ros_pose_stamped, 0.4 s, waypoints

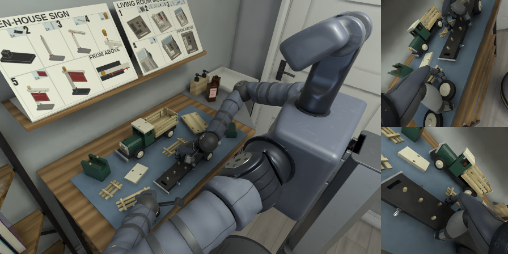R 430 6 39, 0 -8 -100, 100 3 0, 75, tips 15 3 125, 23 93 126, 6 93 125, -10 40 66, -21 39 59. L 367 263 27, 0 -1 -100, -80 60 0, 61, tips 15 -11 125, 24 -86 125, 7 -86 125, -10 -40 65, -21 -39 59. Base. Camera -21 541 820, 49 -60 -63, -75 -66 5
right_pose: {position: {x: 0.4300, y: 0.0059, z: 0.0394}, orientation: {x: 0.697, y: 0.716, z: -0.028, w: 0.028}}
right_gripper: {position: 0.0747}
right_thumb: {thumb_x: 0.0154, thumb_y: 0.0033, thumb_z: 0.1254}
right_index: {index_x: 0.0233, index_y: 0.0930, index_z: 0.1260}
right_middle: {middle_x: 0.0064, middle_y: 0.0930, middle_z: 0.1250}
right_ring: {ring_x: -0.0098, ring_y: 0.0402, ring_z: 0.0655}
right_little: {little_x: -0.0210, little_y: 0.0389, little_z: 0.0590}
left_pose: {position: {x: 0.3668, y: 0.2633, z: 0.0266}, orientation: {x: 0.447, y: -0.894, z: 0.003, w: 0.002}}
left_gripper: {position: 0.0607}
left_thumb: {thumb_x: 0.0154, thumb_y: -0.0107, thumb_z: 0.1246}
left_index: {index_x: 0.0235, index_y: -0.0864, index_z: 0.1255}
left_middle: {middle_x: 0.0065, middle_y: -0.0863, middle_z: 0.1252}
left_ring: {ring_x: -0.0099, ring_y: -0.0402, ring_z: 0.0651}
left_little: {little_x: -0.0215, little_y: -0.0391, little_z: 0.0588}
base: {forward: 0.0000, left: 0.0000, turn_left: 0.000}

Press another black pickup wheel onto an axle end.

right_pose: {position: {x: 0.4302, y: 0.0062, z: 0.0392}, orientation: {x: 0.697, y: 0.716, z: -0.028, w: 0.028}}
right_gripper: {position: 0.0700}
right_thumb: {thumb_x: 0.0153, thumb_y: 0.0049, thumb_z: 0.1244}
right_index: {index_x: 0.0233, index_y: 0.0881, index_z: 0.1251}
right_middle: {middle_x: 0.0064, middle_y: 0.0899, middle_z: 0.1250}
right_ring: {ring_x: -0.0099, ring_y: 0.0402, ring_z: 0.0667}
right_little: {little_x: -0.0205, little_y: 0.0389, little_z: 0.0594}
left_pose: {position: {x: 0.3673, y: 0.2634, z: 0.0266}, orientation: {x: 0.447, y: -0.894, z: 0.003, w: 0.002}}
left_gripper: {position: 0.0566}
left_thumb: {thumb_x: 0.0152, thumb_y: -0.0110, thumb_z: 0.1246}
left_index: {index_x: 0.0236, index_y: -0.0830, index_z: 0.1255}
left_middle: {middle_x: 0.0066, middle_y: -0.0825, middle_z: 0.1251}
left_ring: {ring_x: -0.0099, ring_y: -0.0403, ring_z: 0.0664}
left_little: {little_x: -0.0215, little_y: -0.0391, little_z: 0.0590}
base: {forward: 0.0001, left: 0.0000, turn_left: 0.000}
